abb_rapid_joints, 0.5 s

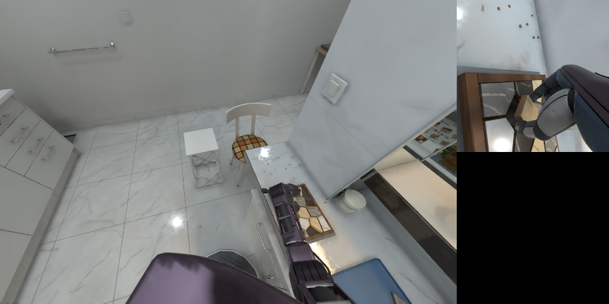R joints 16 3 -30 71 -32 -70 43, 498 -127 52, -7 -37 -93, 97 -23 2, 19, tips 13 17 105, 12 61 106, 5 37 57, -8 35 51, -18 34 46. Torso joints 903. Base. Camera 119 29 767, 56 25 -79, 41 -91 0
MoveAbsJ [16.4,2.8,-29.8,71.1,-31.6,-69.6,43.2], vmax, fine, tool0;
g_MoveTo 19.2;
Set_thumb [12.5,17.4,104.6];
Set_index [12.4,61.0,105.7];
Set_middle [5.2,37.3,56.9];
Set_ring [-8.2,34.5,50.9];
Set_little [-17.6,33.7,45.9];
Set_torso [903.0];
Set_base [0.0,0.0,0.0];

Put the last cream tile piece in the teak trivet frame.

MoveAbsJ [16.1,3.1,-29.7,71.6,-31.5,-69.6,43.1], vmax, fine, tool0;
g_MoveTo 4.3;
Set_thumb [12.5,21.9,104.0];
Set_index [12.8,56.3,105.1];
Set_middle [5.2,37.3,57.1];
Set_little [-17.2,33.8,46.1];
